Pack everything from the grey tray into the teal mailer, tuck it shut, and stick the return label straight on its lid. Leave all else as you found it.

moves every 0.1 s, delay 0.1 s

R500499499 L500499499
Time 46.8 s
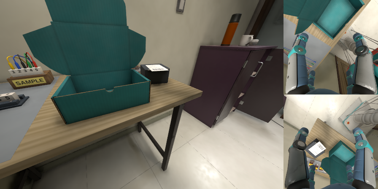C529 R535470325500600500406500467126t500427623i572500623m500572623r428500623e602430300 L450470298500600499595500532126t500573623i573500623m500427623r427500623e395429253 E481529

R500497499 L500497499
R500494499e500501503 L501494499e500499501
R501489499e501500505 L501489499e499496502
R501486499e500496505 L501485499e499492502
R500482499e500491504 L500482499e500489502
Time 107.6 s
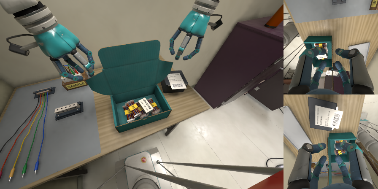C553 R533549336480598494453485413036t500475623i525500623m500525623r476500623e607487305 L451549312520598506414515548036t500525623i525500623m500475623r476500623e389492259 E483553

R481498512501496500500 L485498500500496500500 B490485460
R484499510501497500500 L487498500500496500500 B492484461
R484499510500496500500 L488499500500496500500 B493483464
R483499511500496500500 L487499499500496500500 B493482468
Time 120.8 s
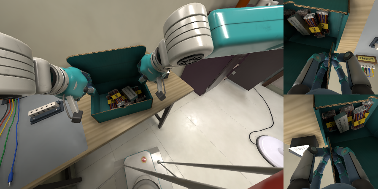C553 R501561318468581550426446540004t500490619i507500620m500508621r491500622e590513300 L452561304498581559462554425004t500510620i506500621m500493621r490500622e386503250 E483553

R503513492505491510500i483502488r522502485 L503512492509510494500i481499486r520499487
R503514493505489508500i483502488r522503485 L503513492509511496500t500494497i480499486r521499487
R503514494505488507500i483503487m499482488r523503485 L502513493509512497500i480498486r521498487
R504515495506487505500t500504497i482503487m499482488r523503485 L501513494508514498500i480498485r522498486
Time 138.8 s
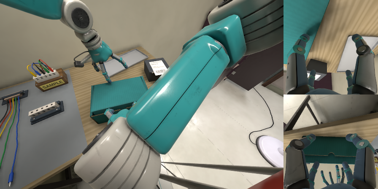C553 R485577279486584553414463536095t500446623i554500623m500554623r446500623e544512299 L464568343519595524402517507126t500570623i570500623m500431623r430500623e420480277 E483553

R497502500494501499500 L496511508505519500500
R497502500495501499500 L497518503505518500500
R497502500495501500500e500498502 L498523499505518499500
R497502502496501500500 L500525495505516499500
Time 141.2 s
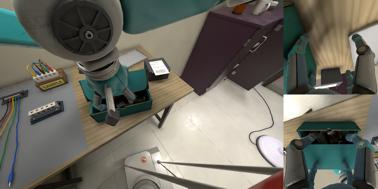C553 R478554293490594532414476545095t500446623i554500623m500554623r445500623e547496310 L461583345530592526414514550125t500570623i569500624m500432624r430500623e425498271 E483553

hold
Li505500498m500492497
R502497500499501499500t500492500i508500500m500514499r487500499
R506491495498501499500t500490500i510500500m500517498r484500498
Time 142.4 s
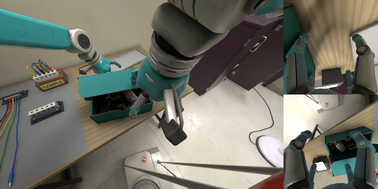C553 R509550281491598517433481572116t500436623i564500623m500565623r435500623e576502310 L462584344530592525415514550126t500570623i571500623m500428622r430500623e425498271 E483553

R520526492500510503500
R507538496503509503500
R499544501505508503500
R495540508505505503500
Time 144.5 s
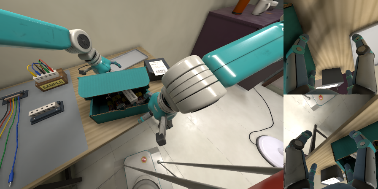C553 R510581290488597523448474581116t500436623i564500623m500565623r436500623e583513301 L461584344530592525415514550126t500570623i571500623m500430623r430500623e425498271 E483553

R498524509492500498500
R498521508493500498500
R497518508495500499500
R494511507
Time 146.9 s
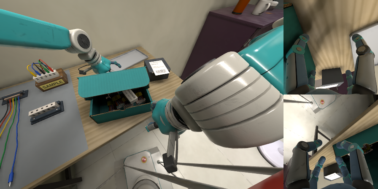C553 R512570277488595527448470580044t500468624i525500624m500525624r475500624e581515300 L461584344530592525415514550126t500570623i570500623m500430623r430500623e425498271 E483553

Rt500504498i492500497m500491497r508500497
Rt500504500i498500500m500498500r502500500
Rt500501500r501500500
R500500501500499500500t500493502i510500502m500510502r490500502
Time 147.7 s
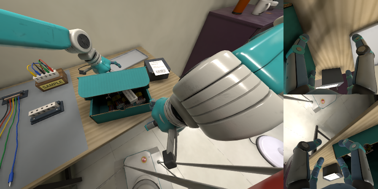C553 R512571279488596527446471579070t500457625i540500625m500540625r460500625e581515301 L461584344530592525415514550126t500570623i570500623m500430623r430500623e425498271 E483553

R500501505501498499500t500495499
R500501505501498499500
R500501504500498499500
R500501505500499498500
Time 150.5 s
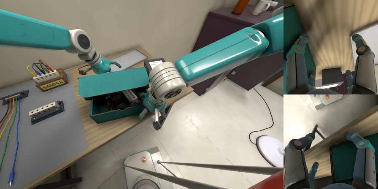C553 R508593300489598518434479572102t500444623i556500623m500559621r443500623e580512303 L461584344530592525415514550126t500570623i570500623m500430623r430500623e425498272 E483553

R492508504498499503500m500497503
R496506502m500495503
Li501500500
R500505500498500498500m500491503
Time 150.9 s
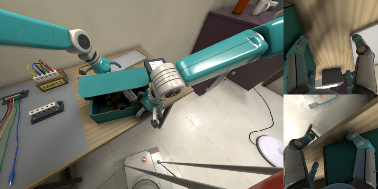C553 R505594301482597519434474571105t500444623i556500623m500562622r443500623e580513302 L461584344530592525415514550126t500570623i569500623m500430623r430500623e425498272 E483553

Rm500490503
Rm500490503
R501503499m500489502
R502499499497499496500m500489502
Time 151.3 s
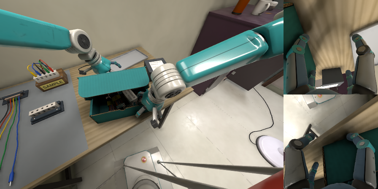C553 R504594301481596519435473571104t500444623i556500623m500561623r443500623e580513302 L461584344530592525415514550126t500570623i570500623m500430623r430500623e425498272 E483553

R503493498497498496500m500488502
R506489495497499495500m500488502
R508487491497500494500m500491501e496491507
R509489488496501492500m500502499
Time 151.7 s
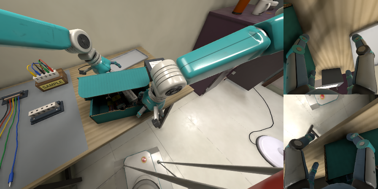C553 R506591300485597517433478571095t500443623i556500623m500552625r443500623e580512303 L461584344530592525415514550126t500570623i570500623m500430623r430500623e425498271 E483553

R510494486496501491500m500506499
R508500488497501492500m500507499
R505504492498501495500m500505499
R503508496498500497500
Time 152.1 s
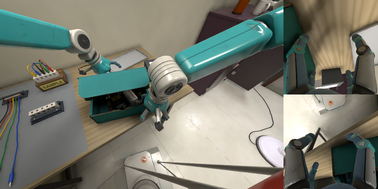C553 R510590295498599511432490572098t500443623i556500623m500555624r443500623e577511304 L461584344530592525415514550126t500570623i570500623m500430623r430500623e425498271 E483553

R502511499
R500508501
R498503502501500501500
R495501503502500503500
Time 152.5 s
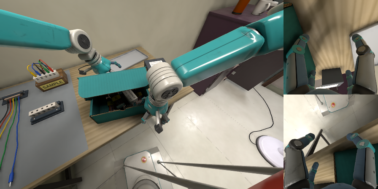C553 R511594295499599510431492572100t500444623i556500623m500557623r443500623e577512303 L461584344530592525415514550126t500570623i570500623m500430623r430500623e425498271 E483553

R493501504502500505500
R493501505502499506500
R493501505502499506500
R493501504502499506500
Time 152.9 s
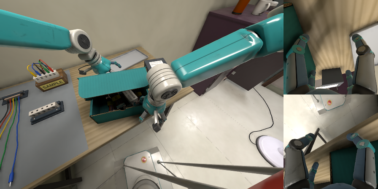C553 R508595297493599513432486572100t500444623i556500623m500557623r443500623e577513303 L461584344530592525415514550126t500570623i570500623m500430623r430500623e425498271 E483553

R493500503502500505500
R496500502
R499499500501500501500
R500499499
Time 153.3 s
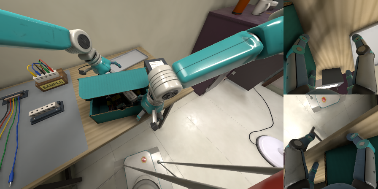C553 R505595298487598515433480571100t500444623i556500623m500556623r443500623e578513302 L461584344530592525415514550126t500570623i570500623m500430623r430500623e425498271 E483553

hold
hold
hold
R497499500500499501500
R494499501501498502500
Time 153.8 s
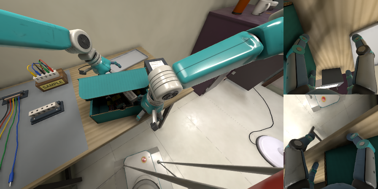C553 R505595298486598515433479571100t500444623i556500623m500557623r443500623e578514302 L461584344530592525415514550126t500570623i570500623m500430623r430500623e425498271 E483553

R493499502501498503500
hold
R502496498500500499500
R507491495500501496500t500505500i496500500m500496500r504500500
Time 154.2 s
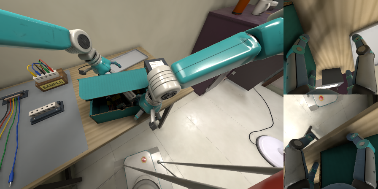C553 R503595299484597516432477569100t500444623i556500623m500557623r443500623e578514302 L461584344530592525415514550126t500570623i570500623m500430623r430500623e425498271 E483553

R511480493502502494500t500513500i489500500m500488500r512500500
R513470491504502494500i488500500r512500500e504489508
R512462487506501496500i489500500m500488500r512500500e503488509
R510458482507501497500t500503500i488500500m500488500r512500500e501490508
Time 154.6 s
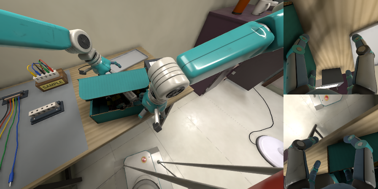C553 R508586296491598520432480570078t500455623i547500623m500547623r453500623e579511304 L461584344530592525415514550126t500570623i570500623m500430623r430500623e425498271 E483553

R509461475505501498500t500503500i488500500m500488500r512500500e499495504
R509466471t500504500i488500500m500488500r512500500e499498501
R508469473499499499500t500511500i488500500m500488500r512500500e498497502
R506472480t500512500i487500500m500487500r512500500
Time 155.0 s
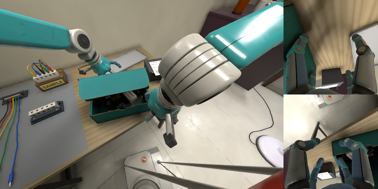C553 R512570285493597525431477569061t500459623i534500623m500533623r467500623e579508306 L461584344530592525415514550126t500570623i570500623m500430623r430500623e425498271 E483553

R503482489499499499500t500512500i494500500m500494500r506500500
Rt500512500i494500500m500494500r506500500
Rt500503499i495500498m500495498r505500498
Rt500505498i488500496m500488496r511500496
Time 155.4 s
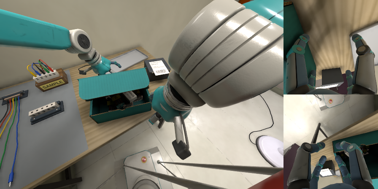C553 R513564282494597524430479569035t500475623i523500623m500523623r477500623e578507307 L461584344530592525415514550126t500570623i570500623m500430623r430500623e425498271 E483553

Rt500501499i498500499m500498499r502500499
Rt500506499i495500499m500496499r504500499
Rt500508498i493500497m500493497r507500497
R494489500499498500500t500500501i503500502m500504502r497500502
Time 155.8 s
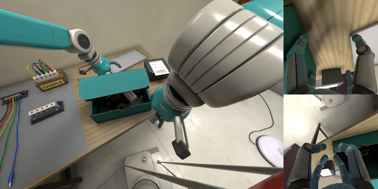C553 R513564282494597524430479569026t500478622i518500621m500518621r482500621e578507307 L461584344530592525415514550126t500570623i570500623m500430623r430500623e425498271 E483553

R482471503498494499500t500499501i502500501m500501501r499500501
R472460506498492498500t500497502i507500503m500507503r494500503
R468459508497492497500
R466466511497492497500
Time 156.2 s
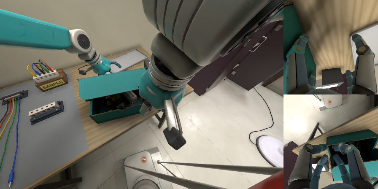C553 R504552283494598520424482563028t500478623i520500623m500519623r481500622e571502310 L461584344530592525415514550126t500570623i570500623m500430623r430500623e425498271 E483553

R462476515497491498500
R458487518497492498500
R455494521498492498500
R463502520498494498500
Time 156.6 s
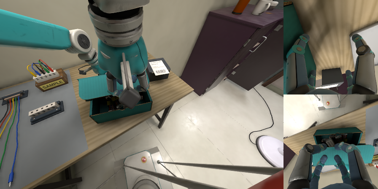C553 R487544291496599515416488554030t500478623i522500623m500522623r479500623e557494314 L461584344530592525415514550126t500570623i570500623m500430623r430500623e425498271 E483553

R479511516499497499500
R493516507504499502500
R501518496512499504500
R503518489518499505500e494507495
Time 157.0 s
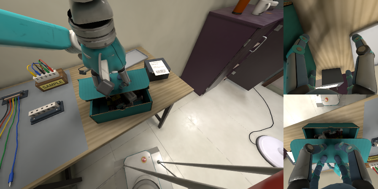C553 R479550296494598521414484549030t500478623i522500623m500521623r479500623e550494312 L461584344530592525415514550126t500570623i570500623m500430623r430500623e425498271 E483553

R503518487519500505500r499500500
R504519488519500505500
R504521487518500505500
R504520487518500505500r498500501
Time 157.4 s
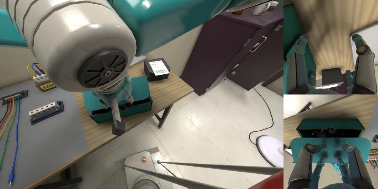C553 R480558291487587547416465541029t500478623i522500623m500521623r479500623e545500308 L461584344530592525415514550126t500570623i570500623m500430623r430500623e425498271 E483553

R504518487519500505500m500502501r499500501
R503515490516500505500
R501512496511500503500m500501500
R499512502503500501500t500493500i507500500m500507500r492500500
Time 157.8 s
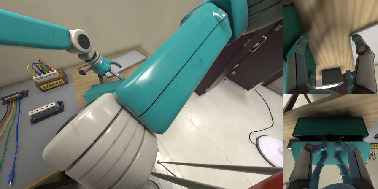C553 R481565288482574565418452532031t500478623i522500623m500522623r478500623e541505303 L461584344530592525415514550126t500570623i570500623m500430624r430500623e425498271 E483553

R498515507492500498500m500508500r491500500e505500503
R498519510486500496500r490500500e510497507
R498521510484500495500m500507500r491500500
R499523509484500496500 Lm500499499
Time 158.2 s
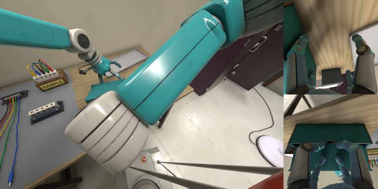C553 R481573290485583554416461538042t500471623i528500623m500527623r472500622e543506303 L461584344530592525415514550125t500570623i570500623m500432624r430500623e425498271 E483553

R499523507486500497500m500505501r494500501
R499518506490501497500m500504501
R499508503r497500501 Lm500496498
hold
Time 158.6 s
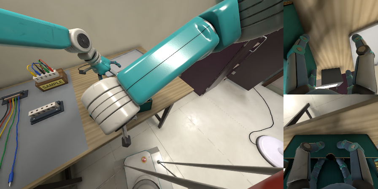C553 R480581291489590542416469544046t500471623i528500623m500530623r468500623e546508303 L461584344530592525415514550124t500570623i570500623m500433624r430500623e425498271 E483553

Rr500500501 Lm500495498
Rm500501501
Rr502500500 L502488500498500502500m500494498
L502469505495501506500
Rr503500500 L504456503493501509500e502464515
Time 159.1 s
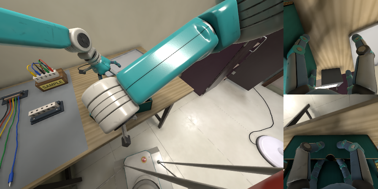C553 R480581291489590542415469544046t500471623i528500623m500530624r468500624e546508303 L461582344529593524414514550125t500570623i569500623m500432623r430500623e425497272 E483553

Rm500500499r502500500 L509458492493500509500m500501500e496460514
Rr502500500 L514465478492500510500m500502501e495461511
L517470467492500510500e498463510
L519473461491500510500
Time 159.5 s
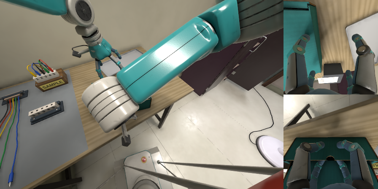C553 R480581292489590541415470544045t500471623i528500623m500529623r470500624e546508303 L466564339514598512413507550126t500570623i569500623m500429622r430500623e424476279 E483553

Rm500500501r502500499 L520474460491501511500
R500499500 L517485466493501508500
L511502476497500504500
R500499501m500499500 L505514485
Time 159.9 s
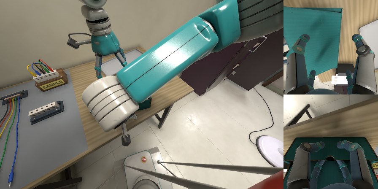C553 R480581292489590541415469544045t500471623i528500623m500530624r470500623e546508303 L473557325502600502413501550126t500570623i570500623m500430623r430500623e426468280 E483553

L503515491
R500494500504500501500t500502500i496500499m500496499r504500499 L502511494
R501486498511500503500t500506498i491500497m500491497r508500498 L502509495
R502482490516500504500t500509497i487500495m500488495r512500496 L502509494e503505500
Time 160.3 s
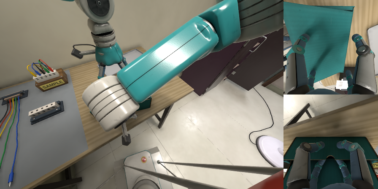C553 R480580292488588545416467542041t500472623i527500623m500527623r473500623e545508303 L474563320501600501413501549126t500570623i570500623m500430623r430500623e427472280 E483553

R505485479516500505500t500510496i486500495m500486494r513500495 L502509493m500501500e503503500
R508491469516500505500t500506499i492500498m500493498r507500498e484511483 L502510493i499500500e503505500
R511495462517500504500t500505499i494500498m500494498r506500498e480516475 L502511493e503507499
R512492473517497501500t500496504i508500505m500508505r494500505 L502511494502500500500
